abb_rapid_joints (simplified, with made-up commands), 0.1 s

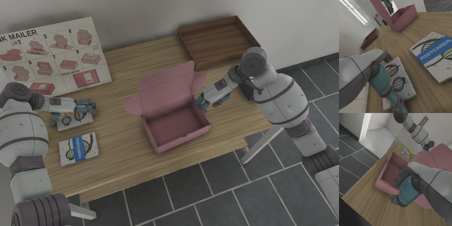R joints 66 33 -22 100 77 -97 -54, 709 -185 906, 10 0 -99, 0 100 0, 30, tips 21 33 153, 30 83 154, 6 84 154. L joints 90 28 -31 36 80 -91 -98, 902 375 808, 9 -4 -100, 0 100 -4, 119, tips 22 34 139, 30 -150 138, 6 -152 138. Torso joints 421. Base. Camera 329 132 1658, 47 -17 -87, -33 -94 1
T_ROB_R: MoveAbsJ [66.3,32.8,-21.5,100.2,76.9,-96.6,-54.0], v10, fine, tool0;
T_ROB_R: g_MoveTo 30.5;
T_ROB_R: Set_thumb [21.2,32.7,153.1];
T_ROB_R: Set_index [29.9,83.3,154.1];
T_ROB_R: Set_middle [5.9,83.7,154.2];
T_ROB_L: MoveAbsJ [89.8,28.4,-31.1,35.7,80.0,-91.4,-97.6], v10, fine, tool0;
T_ROB_L: g_MoveTo 119.0;
T_ROB_L: Set_thumb [21.5,34.0,138.7];
T_ROB_L: Set_index [29.9,-150.1,138.4];
T_ROB_L: Set_middle [5.8,-151.8,138.4];
Set_torso [421.4];
Set_base [0.0,0.0,0.0];

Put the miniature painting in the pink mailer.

T_ROB_R: g_MoveTo 30.9;
T_ROB_R: Set_thumb [21.1,32.7,153.2];
T_ROB_R: Set_index [29.9,83.9,154.1];
T_ROB_R: Set_middle [5.9,83.6,154.3];
T_ROB_L: MoveAbsJ [89.5,28.6,-31.3,37.0,79.6,-91.3,-96.7], v60, fine, tool0;
T_ROB_L: Set_thumb [21.5,38.0,136.6];
T_ROB_L: Set_index [29.9,-148.2,141.8];
T_ROB_L: Set_middle [5.8,-148.3,142.9];
Set_base [-0.1,0.0,0.0];
